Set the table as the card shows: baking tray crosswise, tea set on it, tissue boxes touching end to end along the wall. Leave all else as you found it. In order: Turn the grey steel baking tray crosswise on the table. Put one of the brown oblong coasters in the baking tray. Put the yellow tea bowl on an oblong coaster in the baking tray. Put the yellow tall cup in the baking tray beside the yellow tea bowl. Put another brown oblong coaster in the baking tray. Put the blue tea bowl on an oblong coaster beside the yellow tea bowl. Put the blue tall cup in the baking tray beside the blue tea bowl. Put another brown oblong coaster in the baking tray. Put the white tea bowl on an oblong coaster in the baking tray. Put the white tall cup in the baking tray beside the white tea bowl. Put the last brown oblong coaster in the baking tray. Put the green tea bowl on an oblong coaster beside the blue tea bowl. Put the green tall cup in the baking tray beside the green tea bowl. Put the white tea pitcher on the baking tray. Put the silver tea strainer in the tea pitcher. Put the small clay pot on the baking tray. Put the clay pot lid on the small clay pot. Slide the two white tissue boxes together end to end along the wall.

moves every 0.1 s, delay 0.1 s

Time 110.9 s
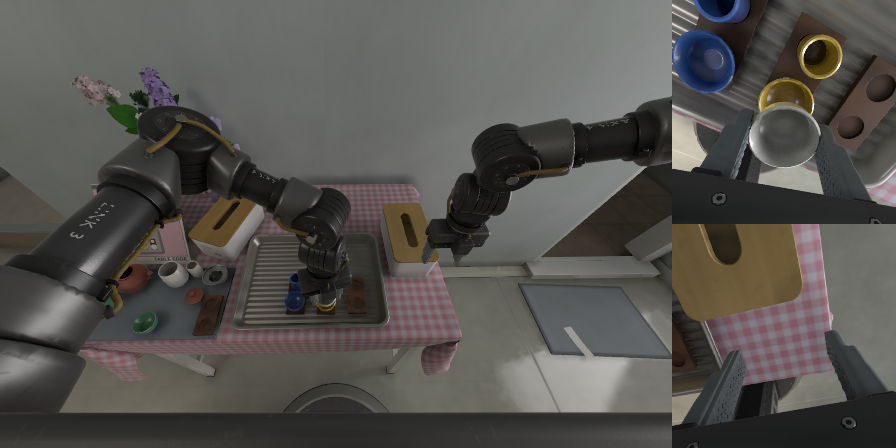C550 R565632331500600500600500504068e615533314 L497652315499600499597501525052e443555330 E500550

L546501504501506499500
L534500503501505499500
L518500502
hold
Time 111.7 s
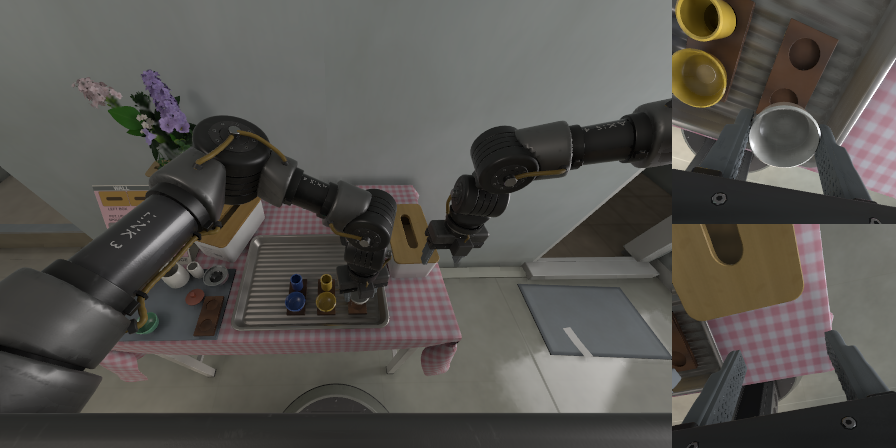C550 R565632331500600500600500504068e616533314 L516652316500600500598500517052e462556327 E500550

L500512500
L499519500
L499522500
L499520500
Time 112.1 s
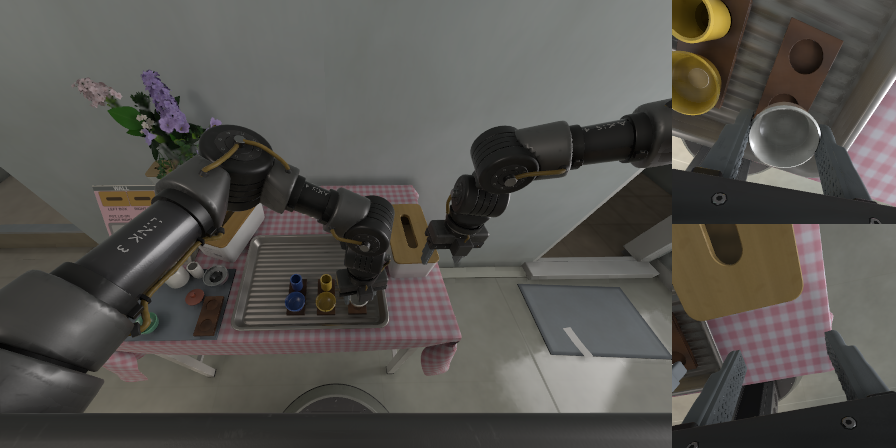C550 R565632331500600500600500504068e615533314 L515658317500600500598500517052e463559326 E500550

L501515500500500500500
L500510499
L500506499
hold
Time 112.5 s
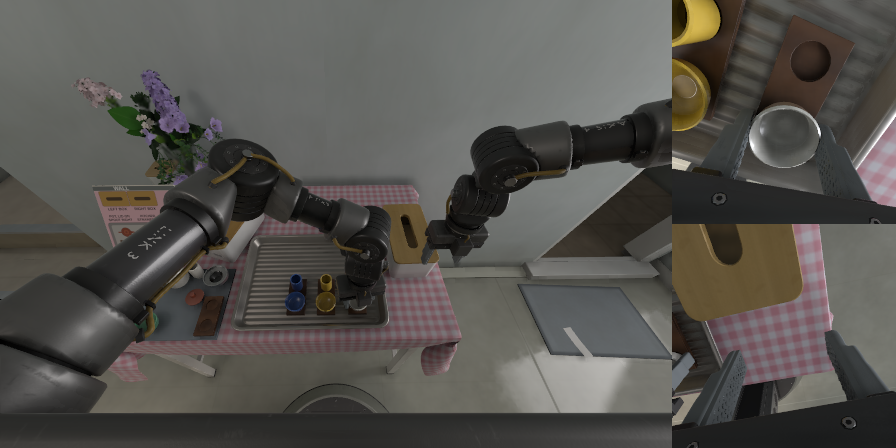C550 R565632331500600500600500504068e615533314 L515664316500600500598500517052e463564326 E500550

hold
L500500500
hold
hold
L500500500500500500516
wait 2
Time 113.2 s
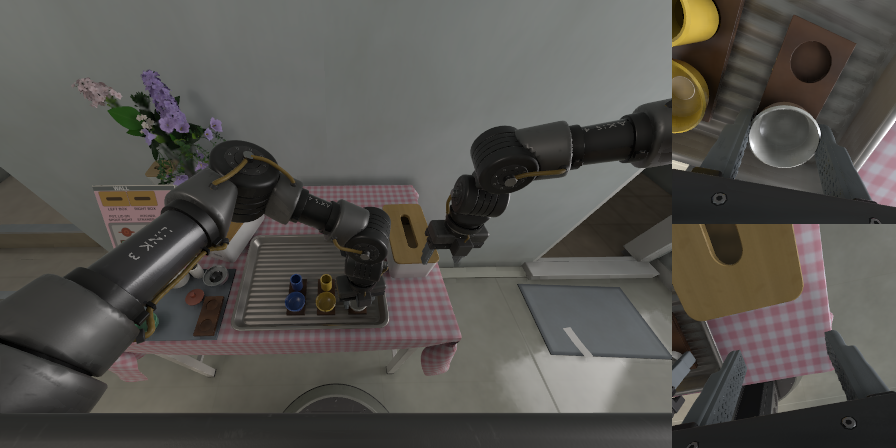C550 R565632331500600500600500504068e615533314 L516664317500600500598500517053e464565325 E500550

hold
hold
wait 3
L499490500
L498480500
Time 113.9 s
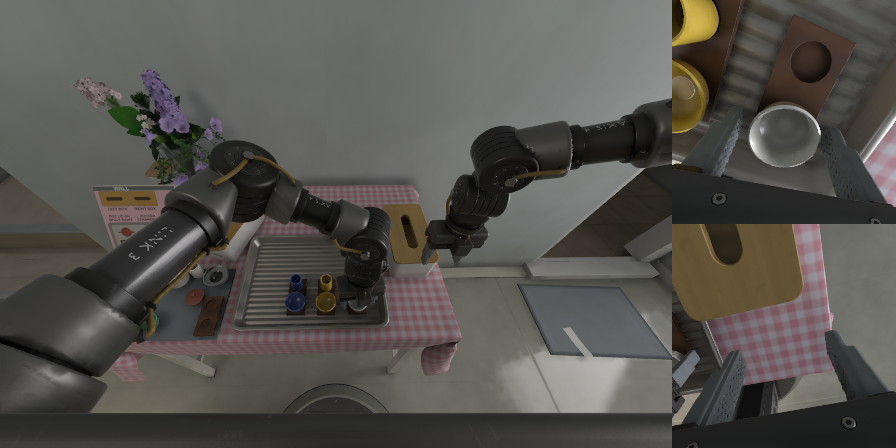C550 R565632331500600500600500504068e615533314 L516664316500600500598500517068e464565325 E500550

L495469501
L490465501500499500500
L480468504500494500500e479474507
L469476506499490500500e468479508
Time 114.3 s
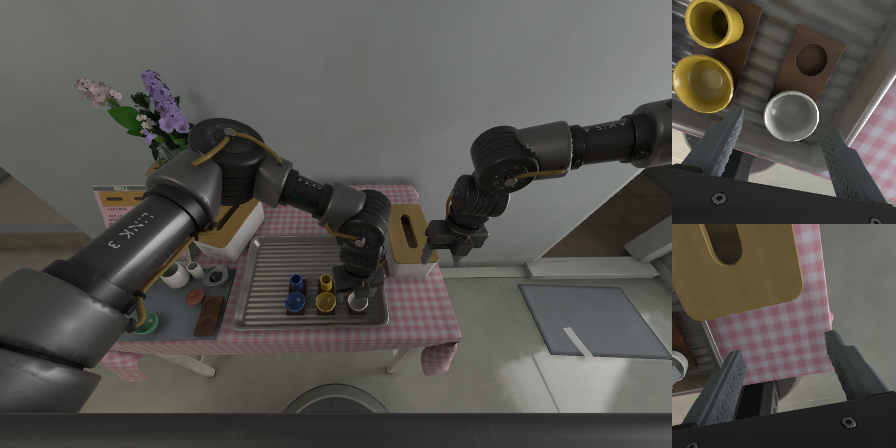C550 R565632331500600500600500504068e615533314 L513651317500600501598499519068e460557327 E500550

L457485509499486500500
L450492510500484500500
L446496511500484500500
L444497510499484501500
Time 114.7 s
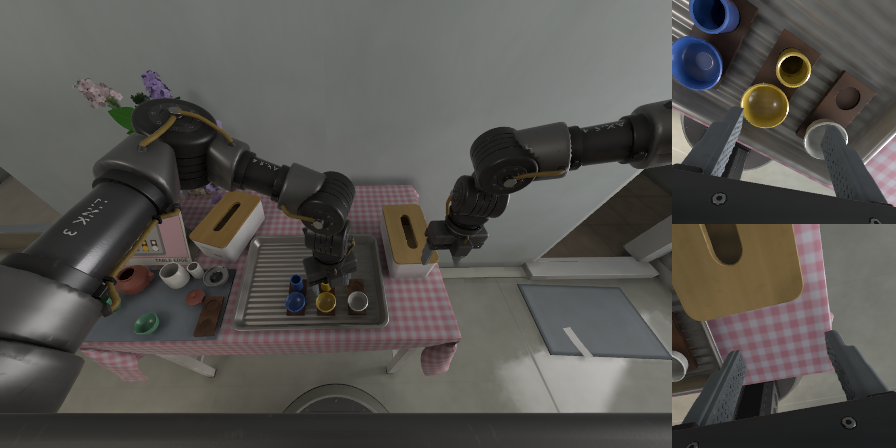C550 R565633331500600500600500504068e615533314 L495646321501600501593499538068e444551330 E500550

L444497510499483501500
L445498510500483500500e444494494
L444498511500483500500
L443497511500483500500
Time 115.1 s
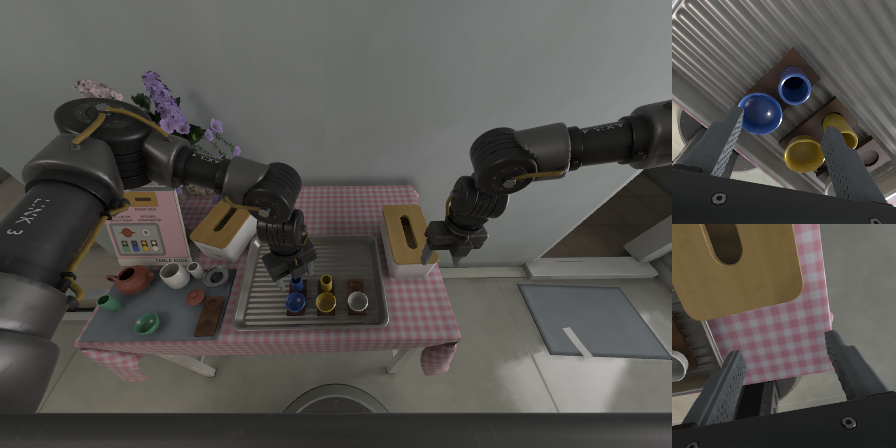C550 R565633331500600500600500504068e615534314 L472646325501600500581499559068e421551329 E500550

L444498511500484500500
L445497511500484501500
L445497511500484501500
L445497511500483500500
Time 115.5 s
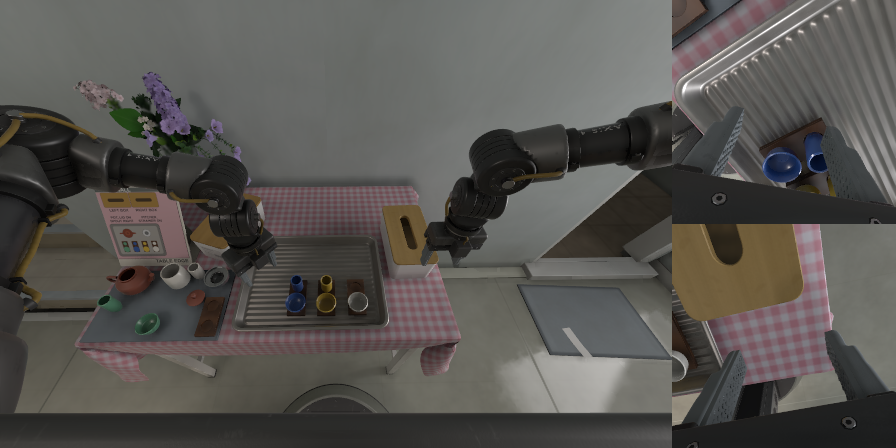C550 R565634331500600500600500504068e615534314 L449645330500600500565500576068e398550322 E500550

L444498511500483500500e455495473
L444498511500484500500
L445497511500484501500
L445497511500483501500
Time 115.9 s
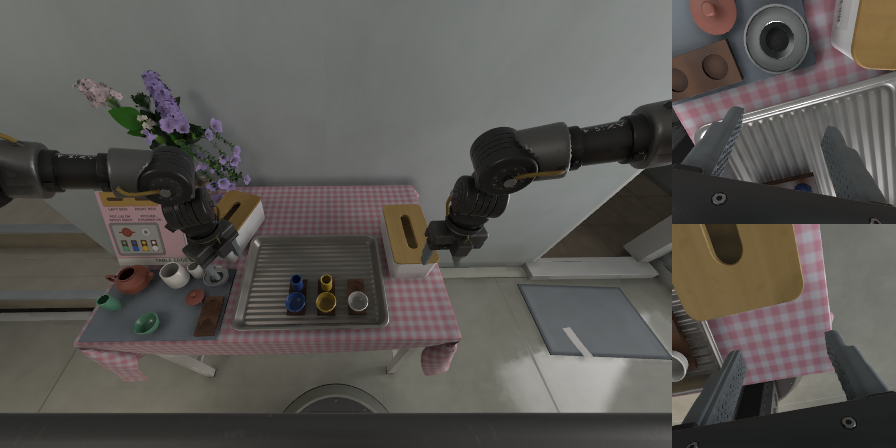C550 R565633331500600500600500504068e616533314 L427643334501600500545500589068e379547312 E500550

L445497511500483500500
L446497510500484500500
L456498508500487500500e481497480
L468499506500490501500
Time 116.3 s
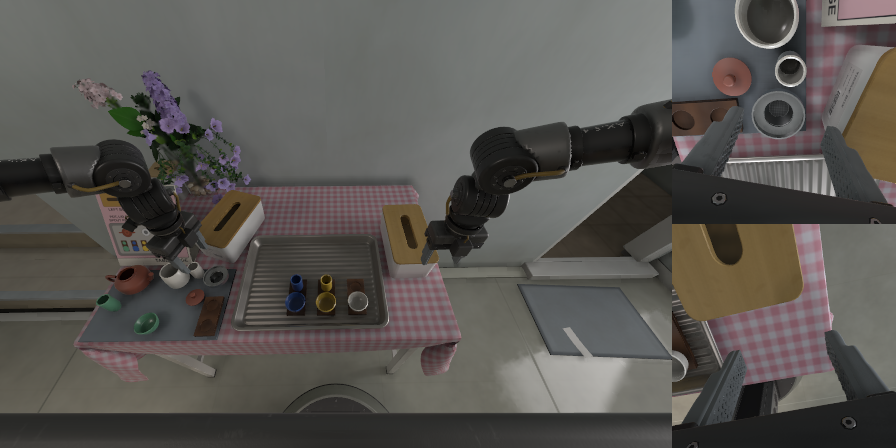C550 R565633331500600500600500504068e616533314 L405642338501600500524500597068e367547300 E500550

L484499504
hold
hold
hold
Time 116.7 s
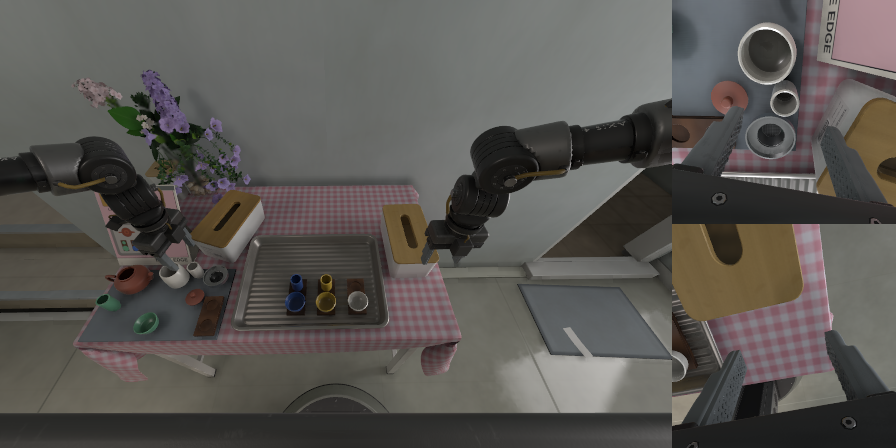C550 R565632331500600500600500504068e615533314 L398641340500600500518500598068e364546297 E500550

hold
L500509500
L500519500
L500530500
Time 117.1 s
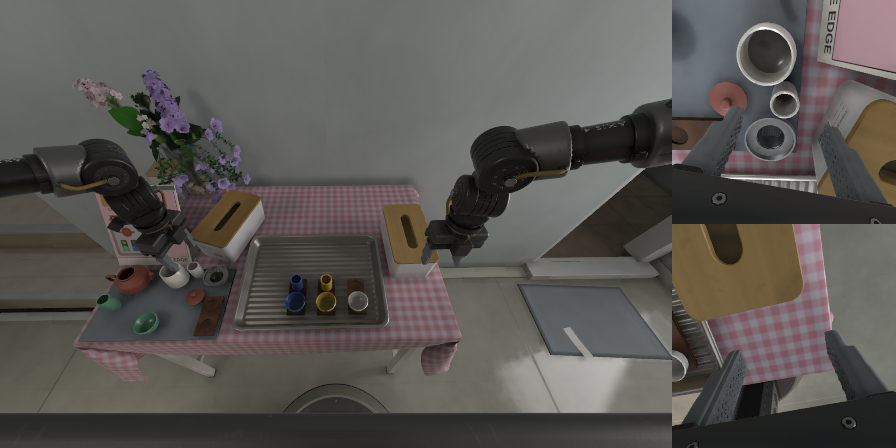C550 R565632331500600500600500504068e615533314 L398644340500600500518500598068e364547298 E500550

L501536500
L500536500
L500530500
L500521500
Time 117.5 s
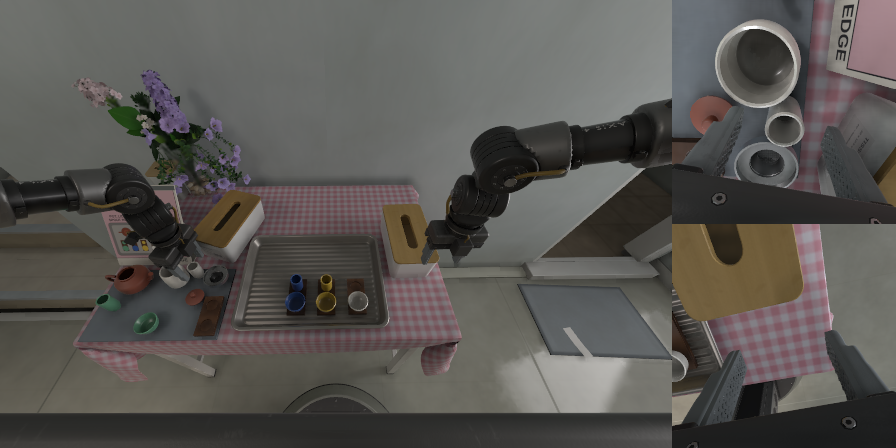C550 R565632331500600500600500504068e616533314 L398658340500600499518501598068e366555300 E500550

L501514500
L501507500e502502502
Le501498501
hold
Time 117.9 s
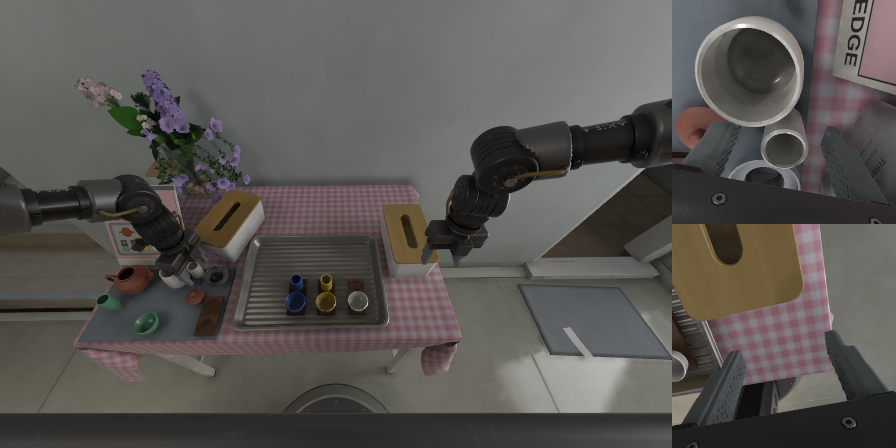C550 R565632331500600500600500504068e616533314 L398663340500600500518500598068e367559301 E500550

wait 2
L500500500500500500460
L500500500500500500460
L500500500500500500460
hold
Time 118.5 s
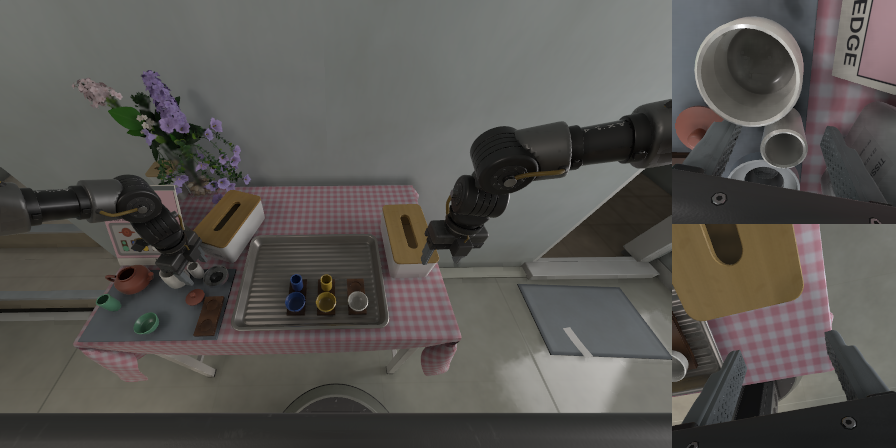C550 R565632331500600500600500504068e615533314 L398663340500600500518500598060e367558301 E500550

L500500500500500500460
L500500500500500500462
hold
hold
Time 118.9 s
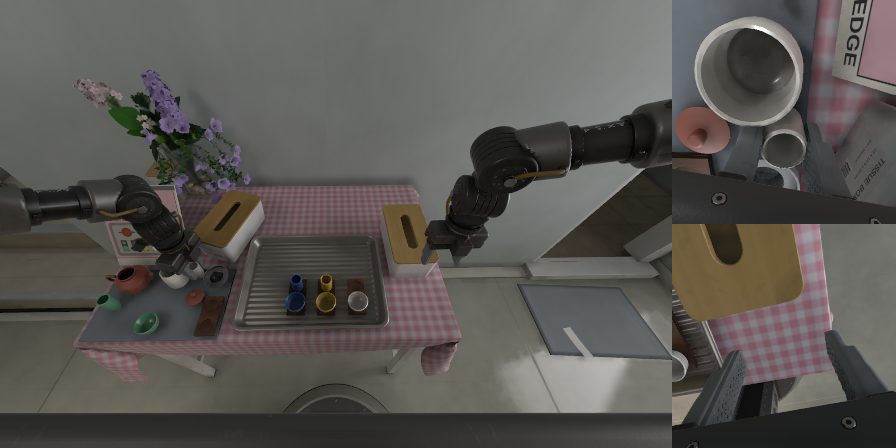C550 R565632331500600500600500504068e615533314 L398663340500600500518500598031e367558301 E500550

hold
hold
L500490500
L500479500
L500466500
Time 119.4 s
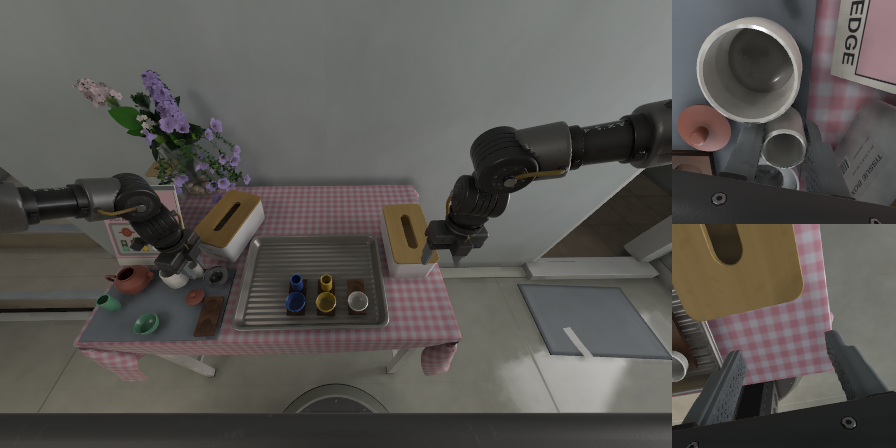C550 R565632331500600500600500504068e616533314 L398660340500600500518500598031e367558301 E500550

L502458499
L505457499
L511461499500501500500e500477499
L521471498499504500500e508481507
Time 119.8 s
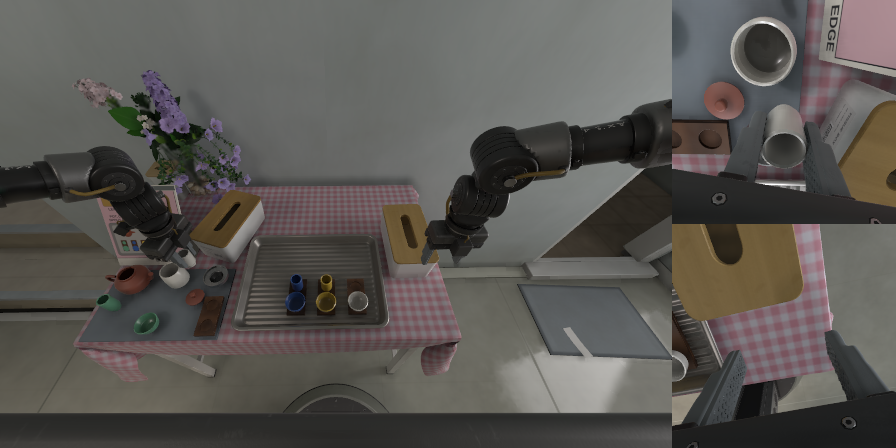C550 R565632331500600500600500504068e615533314 L400644340500600500518500598031e365550298 E500550

L531481498499507500500
L542492497500510500500
L550499496500511500500
L554503495500512500500
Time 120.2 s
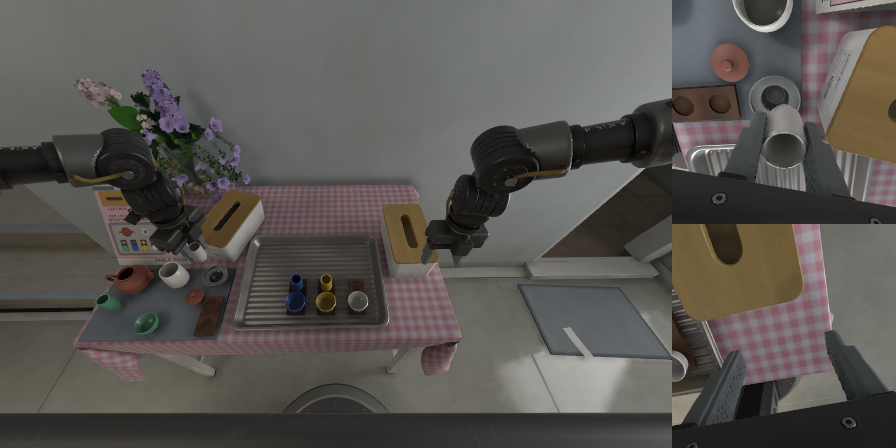C550 R565632331500600500600500504068e616533314 L413637339500600500528500596031e369544303 E500550

L556505495500512500500e535501529
L556505495500512499500e539502528
L555505495500512499500e540503526
L556505495500512499500e543504525
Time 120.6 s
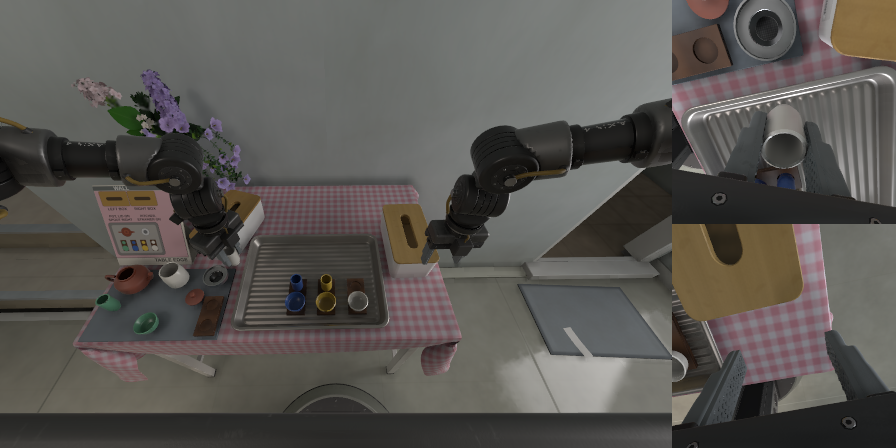C550 R565632331500600500600500504068e615533314 L436639337500600500544500590031e383544314 E500550

L555506495500512500500e547506524
L555505495500512500500e549504522
L555505495500512500500
L556505495500512500500
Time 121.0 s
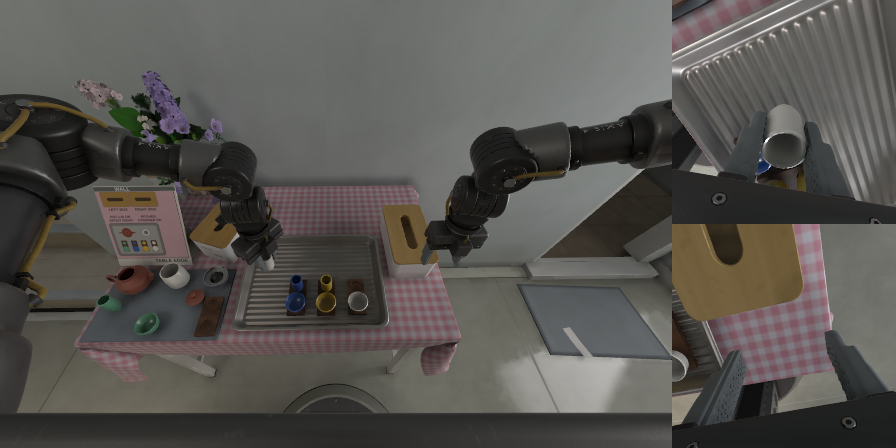C550 R565633331500600500600500504068e615534314 L459643335500600500559500581031e402548324 E500550

L555505495500511500500
L555505495500511499500
L555505496500512499500
L555505495500512500500e554503504
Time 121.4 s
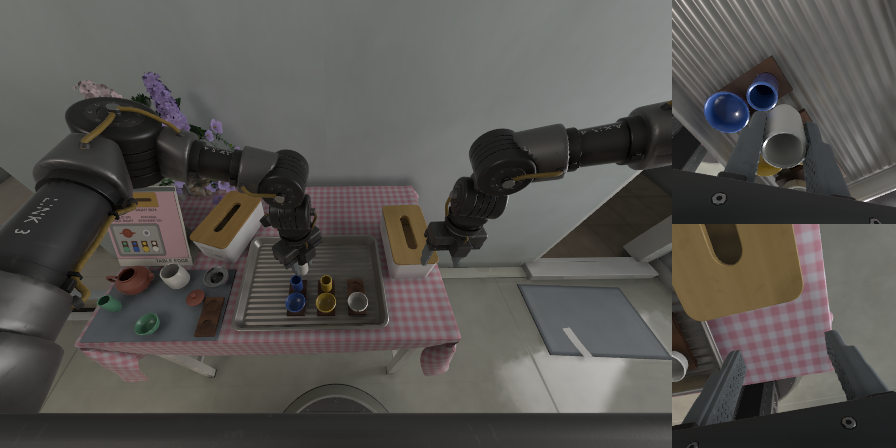C550 R565633331500600500600500504068e615534314 L481645333500600500571500570031e424550330 E500550

L555505495500512500500e555502501
L556505495501512500500e556503497
L554505495501511500500e553504494
L544505496501509500500
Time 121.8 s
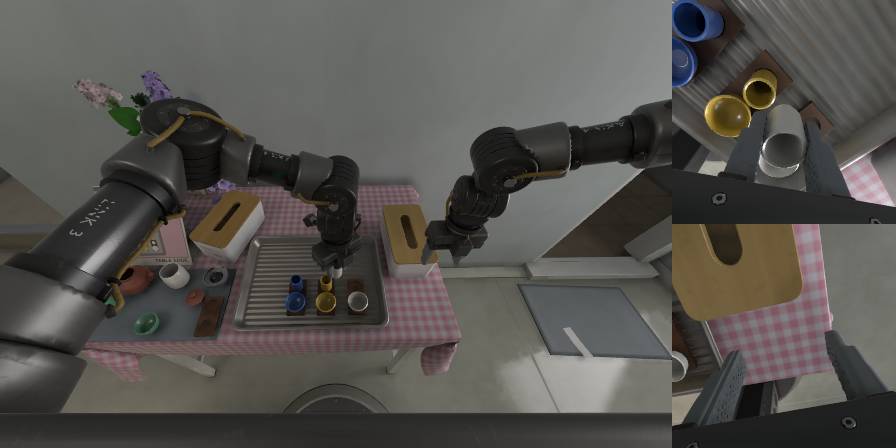C550 R565633331500600500600500504068e615533314 L504646331500600500582501557031e447551330 E500550

L530502497500507499500
L516500499500504499500
hold
L500500500
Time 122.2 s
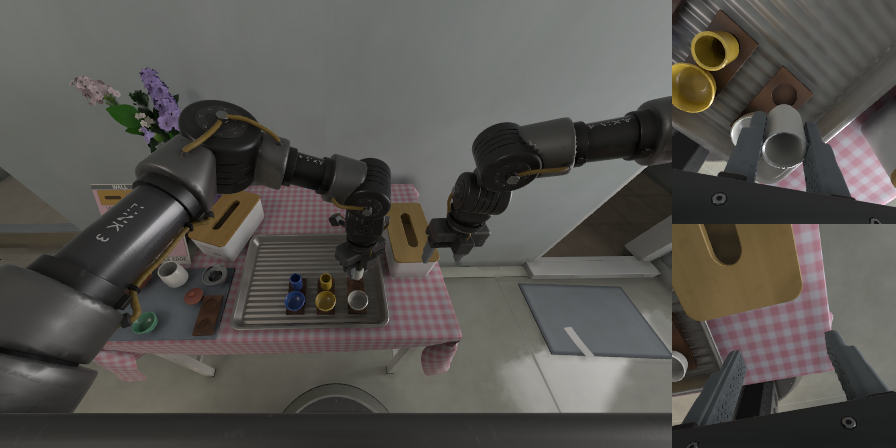C550 R565631331500600500600500504068e615532314 L515646330500600500587500550031e460551327 E500550

hold
hold
L500506500
L499514500
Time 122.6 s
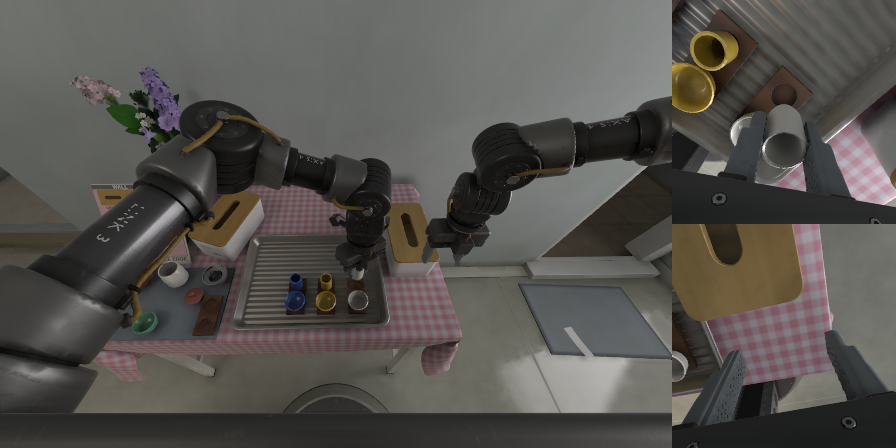C550 R565631331500600500600500504068e615532314 L515646330500600500587500550031e460551327 E500550

L499524500
L500528500
L500525500
L500520500
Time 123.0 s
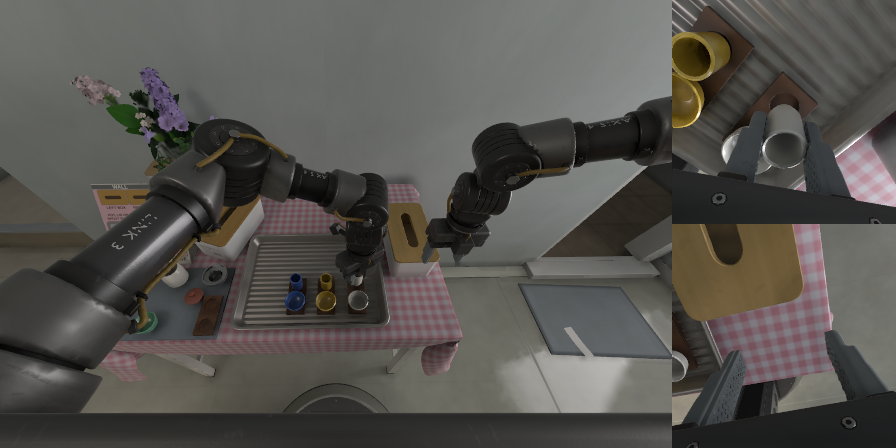C550 R565631331500600500600500504068e616532314 L515656330500600500587500550031e461557327 E500550

L500513500
L499508500
L499503500
hold
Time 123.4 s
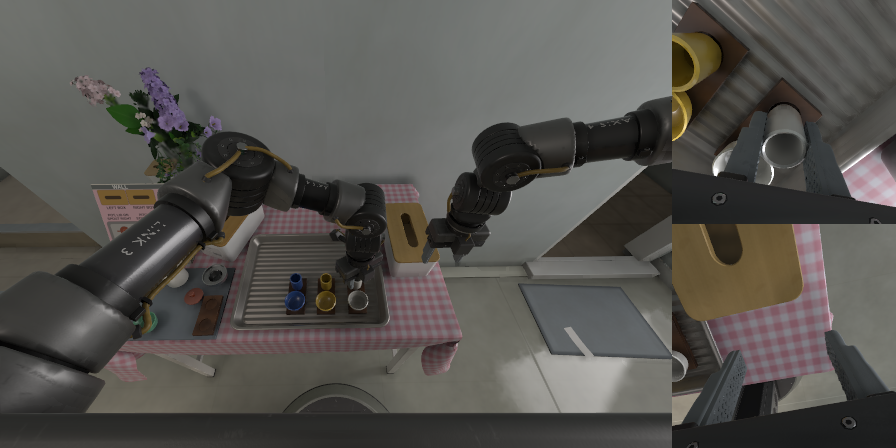C550 R565631331500600500600500504068e616532314 L515661330500600500587500550031e462562326 E500550

hold
L500500500500500500540
hold
hold
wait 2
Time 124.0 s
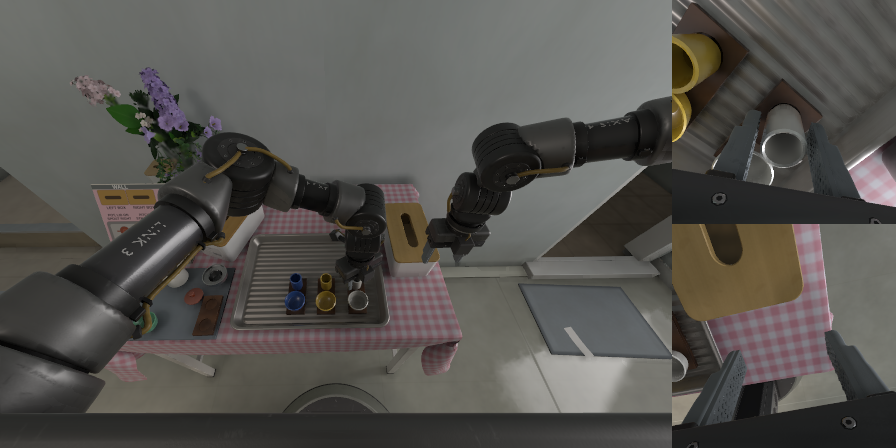C550 R565631331500600500600500504068e616532314 L515661330500600500587500550048e462562326 E500550

hold
hold
hold
L499490499
L498480499
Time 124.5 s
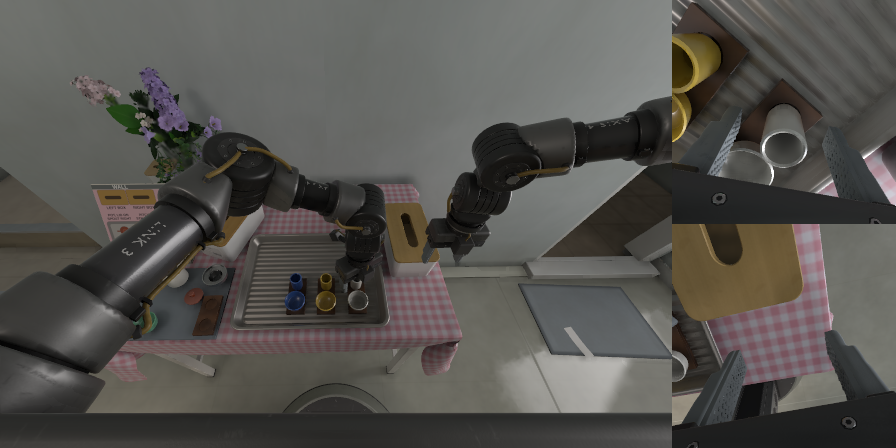C550 R565631331500600500600500504068e616532314 L515661330500600500587500550071e462562326 E500550

L492472498500501500500
L484471496500502500500
L471476494500504500500
L460485493500506500500e462482507
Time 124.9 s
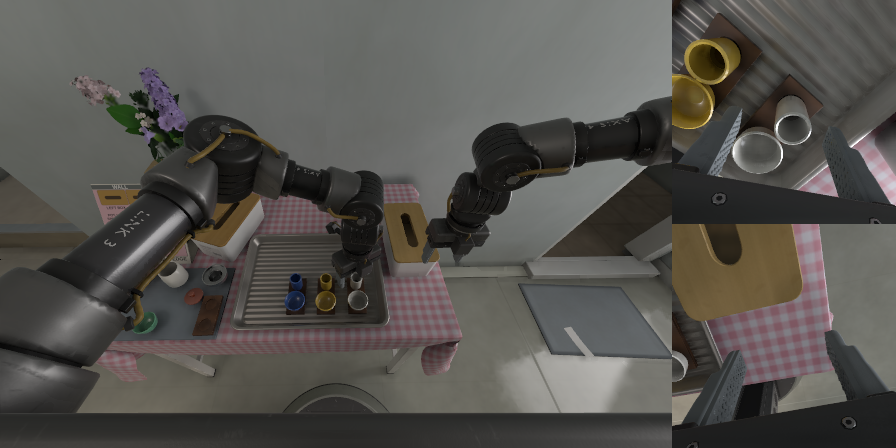C550 R565631331500600500600500504068e615532314 L512651329500600500587500549071e457555328 E500550

L451495490499508500500
L446499488499509500500
L444501488500509500500
L444502488500508500500
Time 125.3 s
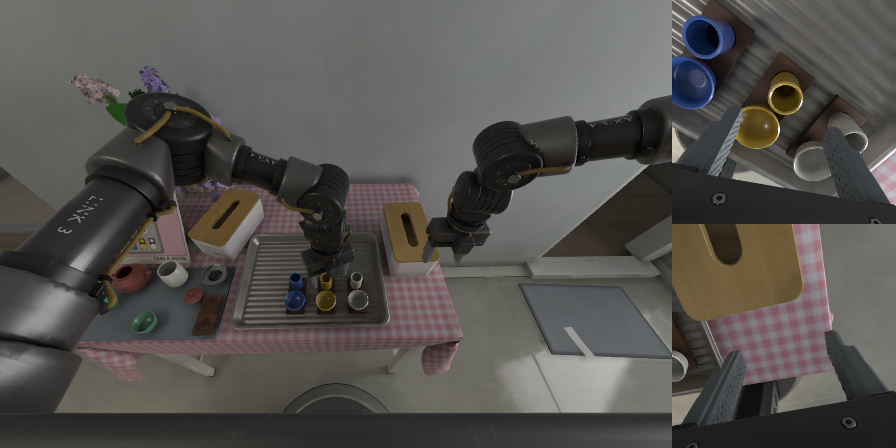C550 R565630331500600500600500504068e616531314 L493647326500600500592500540071e440549330 E500550

L444503488499508501500
L444502488499509501500e448495493
L444502488500509500500
L444502488500508500500
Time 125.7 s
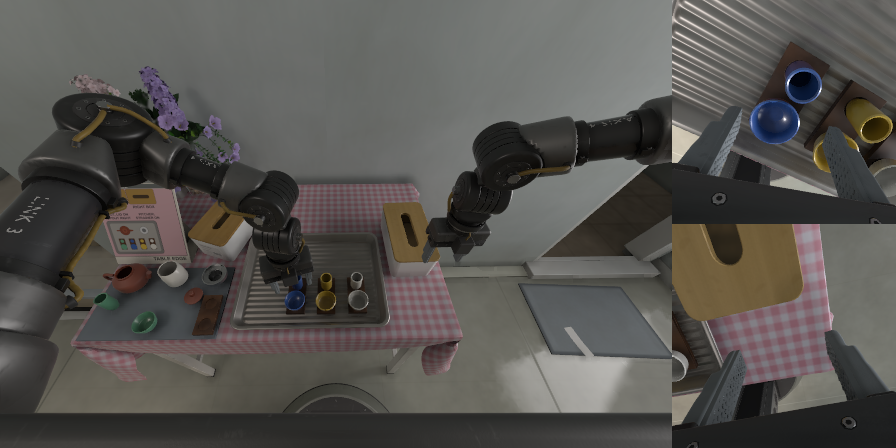C550 R565631331500600500600500504068e616532314 L470648321500600500596500528071e418549329 E500550

L443503487500508501500
L444502488500508501500
L444502488499509500500e446499473
L444502488499509500500e445498468
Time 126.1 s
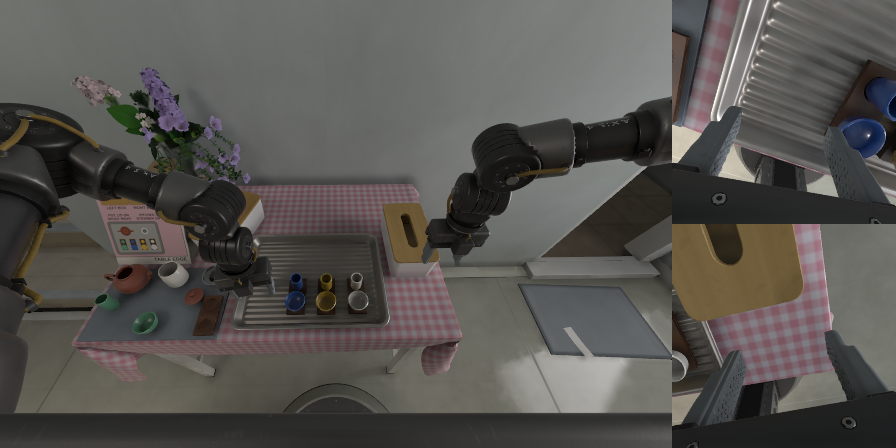C550 R565631331500600500600500504068e616532314 L448649316500600501599500517071e396549321 E500550

L443502487500509500500e444498462
L446502488500508500500e449501460
L455501490500506500500e457506462
L468501493500505500500e468510469
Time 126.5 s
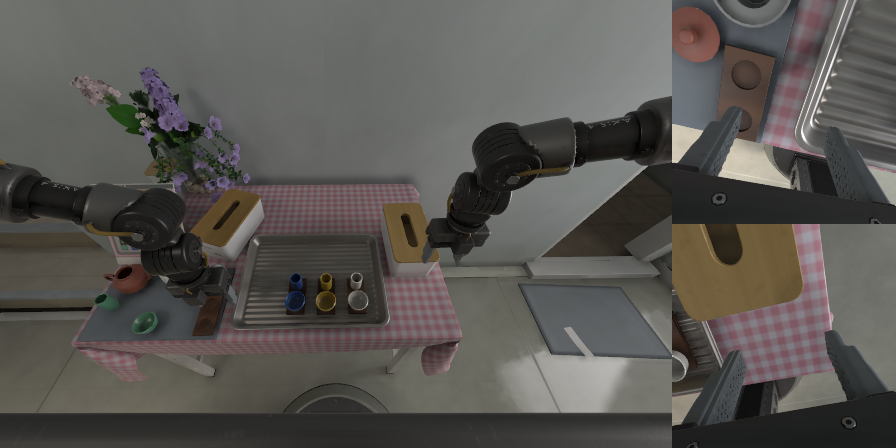C550 R565631331500600500600500504068e616532314 L425650311500600500600500504071e373549306 E500550

L483500496e482508482
L495500499
hold
hold
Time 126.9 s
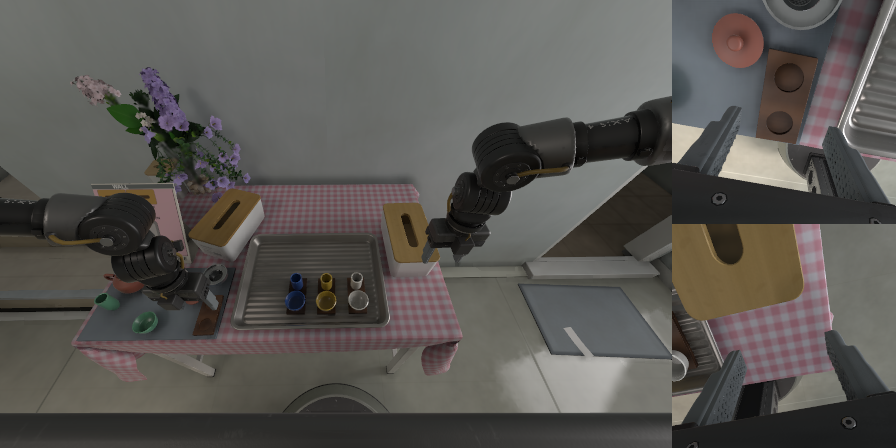C550 R565631331500600500600500504068e616532314 L416650309501600500600499499071e364551298 E500550

hold
L499506500500499501500
L499513500
L500521500500498500500
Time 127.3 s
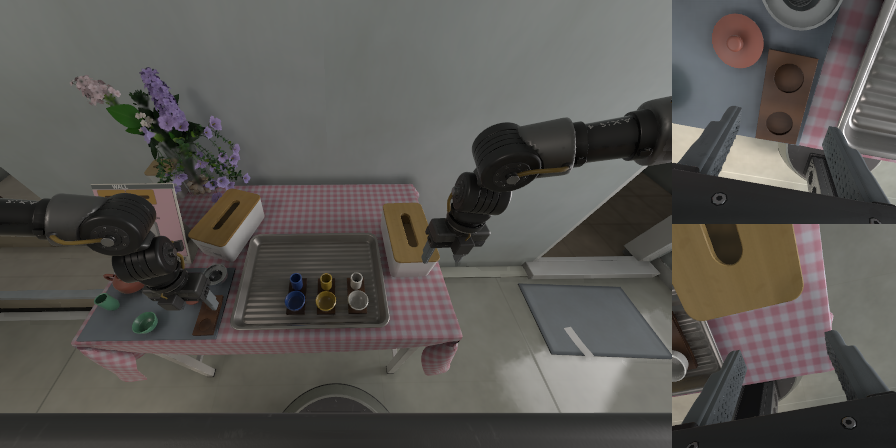C550 R565631331500600500600500504068e616532314 L416651309500600500600500500071e364552298 E500550

L500525500500497500500
L500525499
L500521499
L500516500
